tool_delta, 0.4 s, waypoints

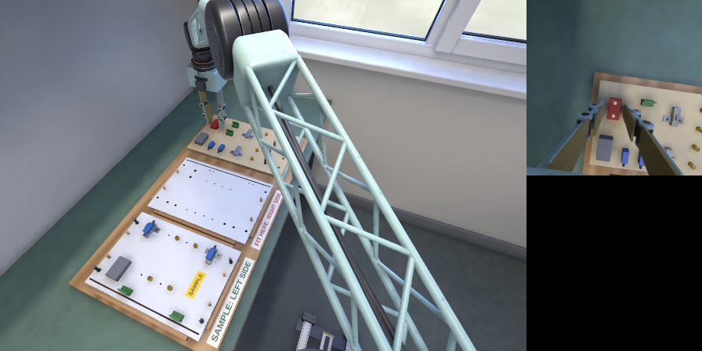R -205 686 867, 0 100 0, 93 0 -38, 46. Camera 750, 0 78 63, 100 0 0

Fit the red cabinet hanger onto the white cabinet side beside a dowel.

R500500504500500500500
